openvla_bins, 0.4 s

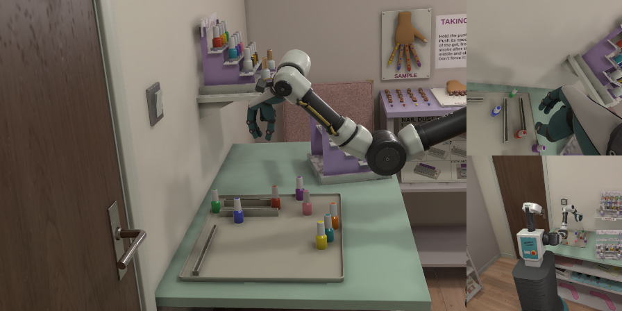R 80 -58 1602, 6 93 37, -68 -24 69, 23, tips 15 28 124, 24 66 125, 7 66 125, -10 40 66, -21 39 59. Base. Camera 691, -8 -95 -31

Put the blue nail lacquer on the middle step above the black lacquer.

87 192 125 118 117 119 60 128 128 128 128 128 128 128 128 128 128 128 128 128 128 128 128 128 128
